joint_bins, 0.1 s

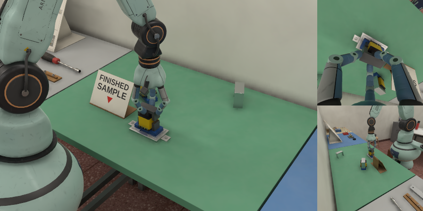R joints 11 16 133 8 24 -115, 328 -57 95, 0 3 -100, -13 99 3, 33, tips 0 -30 146, 18 10 149, -20 11 150. Torso joints 273. Base. Camera -324 -771 757, 57 60 -56, 71 -70 -2

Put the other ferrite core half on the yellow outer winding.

128 130 128 129 126 127 33 128 128 128 128 128 128 128 128 128 128 128 128 128
